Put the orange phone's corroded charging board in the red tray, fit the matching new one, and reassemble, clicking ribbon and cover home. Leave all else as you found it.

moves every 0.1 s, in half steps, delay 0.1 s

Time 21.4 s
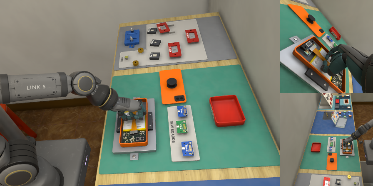C544 R473647365503600500600497498000t515532590i517548590m505537558e380577327

hold
Rt501504498i501497499
Rt501502499i500499500
Rt500501499
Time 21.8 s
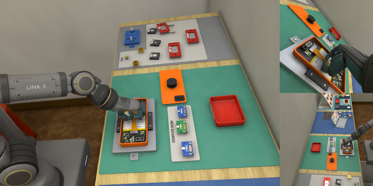C544 R473647365503600501600497498000t514531590i516548591m505537556e380577327

Rt500501500i500499500
Rt500499500i500501500
Rt500499500
Ri500501500
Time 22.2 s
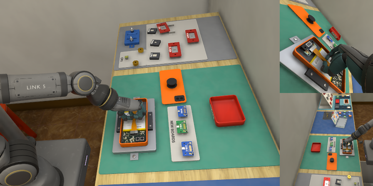C544 R473647365503600501600497498000t514530590i515549591m505537555e380577327

hold
hold
R502494499
R502486499
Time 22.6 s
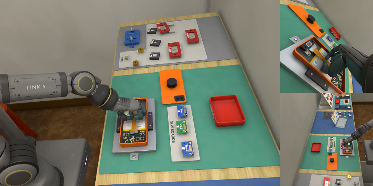C544 R473647365503600501600497498001t514530590i515549591m505537555e380577327

R502472499
R502464499
R500458500
R500460500t500499500m500500501
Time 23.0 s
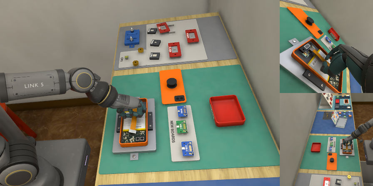C544 R473644365503600501600497498001t514530590i515550591m505537555e380577327

R499466498500496500500m500500504
R501474498500492500500i499501500m500500505
R501482498500482500500m500500505
R503488497500470500500m500500502
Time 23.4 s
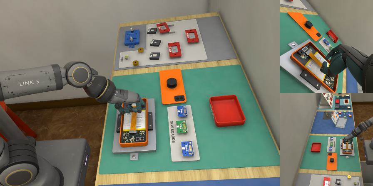C544 R473639365503600501600497500002t514529590i515550591m506536560e378577326

R501494496500456500500m500500502
R501496496500446500500
R500498494500434500500i500500501
R502498493500426500500
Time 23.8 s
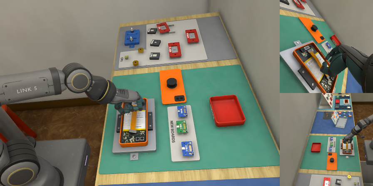C544 R473638365503600501598497521003t514529590i515551591m506536562e378578322

R502500493499418498500
R502500493499412498500e544510437
R502500493499410498500
R502502493500408500500
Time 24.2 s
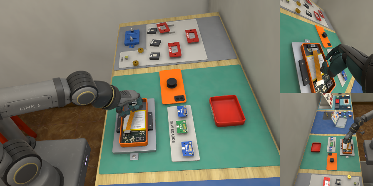C544 R473637364502600502581497558003t514528590i515551592m506536562e382579315

R502500493500410500500
R502500493502414499500
R502500493501420498500e566510475
R502500493501426498500
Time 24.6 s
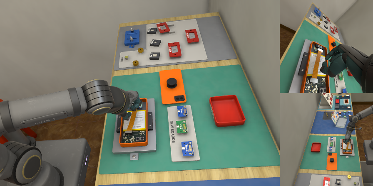C544 R473638364501600503547497588003t514528590i515551592m506536562e391580308

R503502495499436498500
R501506496500448500500
R501508498500462500500
R501512498500472500500
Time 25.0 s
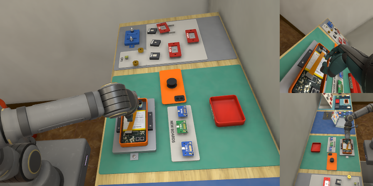C544 R473638363501600503516496599003t514528590i515551592m506536562e400581305

R501518498
R501524498
R499530498
R500532500
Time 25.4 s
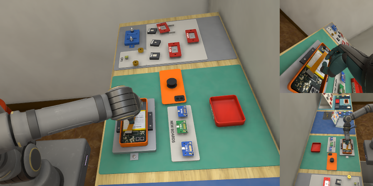C544 R473641363501600504507496600003t514528590i515551592m506536562e403582304

R500530500
R500524500
R502516499
hold
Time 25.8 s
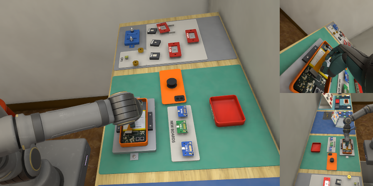C544 R473645363501600504507496600003t514528590i515551592m506536562e404583304

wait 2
R500500500
hold
R500498500
R500484500
R502470499
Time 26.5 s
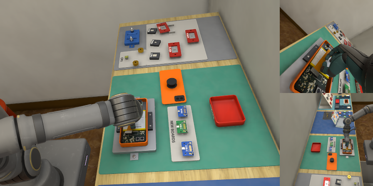C544 R473646363501600504507496600003t514528590i515551592m506536562e405583304

R502460499
R499460498
R500470500
hold
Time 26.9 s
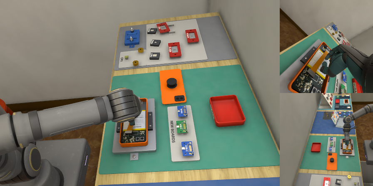C544 R473641363501600504507496600003t514528590i515551592m506536562e404582304

hold
hold
hold
hold
Rt501497504i499504505
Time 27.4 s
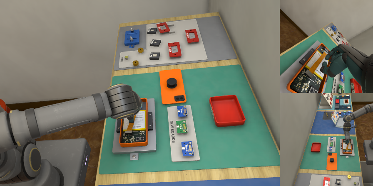C544 R473639363501600504507496600003t514528590i515551592m506536562e403582305

Rt500487512i497515512
Rt499474514i497529512
Rt500470509i499529506
Rt500476503i501522500
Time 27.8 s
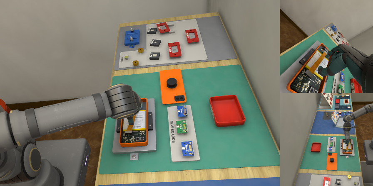C544 R473639363501600504507496600032t514510604i512573605m506536562e403582305

Rt499485499
Rt498492498
hold
hold
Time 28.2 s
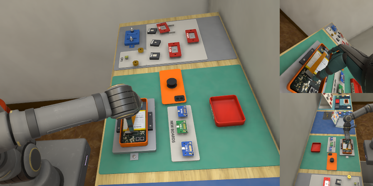C544 R473639363501600504507496600059t513491604i513589604m506536562e403582305

R502500508501526502500t500503501i500496501
R501500516499554502500t500511501i500489501
R501502525499578502500t500516501i500484501
R502502529499590502500i500487500
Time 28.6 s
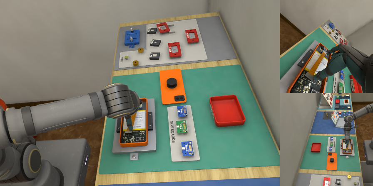C544 R473639364501600503520497598050t513497605i513581605m506536562e401581306

R502504529499594502500t500511500i500487500
R502504529501594502500t500512500i500487500
R502504529500594500500t500504500i500498500
R501502531500594500500t500508499i500495499m500500499
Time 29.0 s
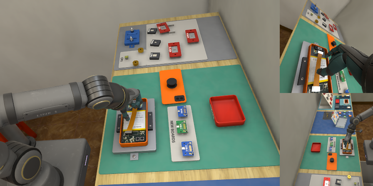C544 R474639368500600502563498578026t513512605i513564605m506536562e391578312

R501502533500594500500t500502500i500496500m499500500
R501502533501594502500t500503500i500496500
R503502532501594502500t500503500m500500501
R503502532501596502500t500504500i500497500m501500500
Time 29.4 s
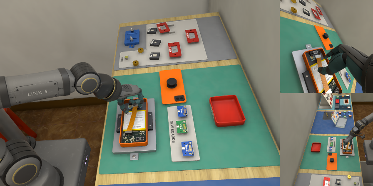C544 R474640373500600500592499540021t513515604i513561605m505536562e384577320

R503500532500596500500t500501500i500499500
R503500530500592500500t500502500i500498500
R502500522499568498500t500508499i500493499m500500499
R501500512501542498500t500501500i500501500m499500501
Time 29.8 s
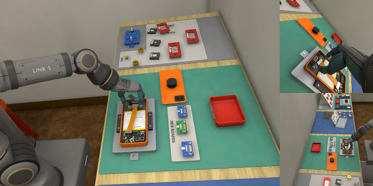C544 R474640378499600500600501493017t513518604i513559605m506536562e386576329

hold
Rm500500501
hold
R502498499
